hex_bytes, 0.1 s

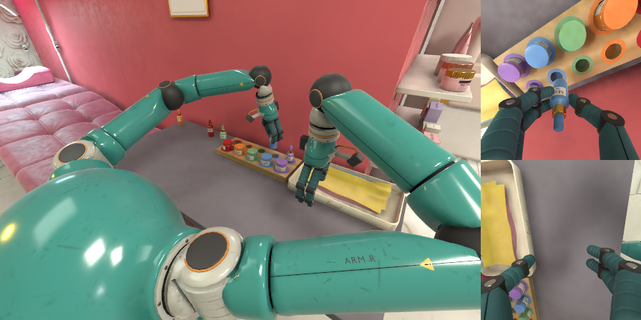R 174 360 417, 6 100 7, -61 9 -78, 79, tips 0 -49 146, 12 47 146, -12 47 147. L 116 397 753, 24 96 10, -38 0 93, 19, tips 0 18 145, 12 -18 146, -12 -18 146. Base. Camera 503, -1 55 83, 100 2 0

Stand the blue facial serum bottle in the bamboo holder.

8008008008008008006018008008008008008008008008008087ED857800800800F67800800800800800800800800800800800800
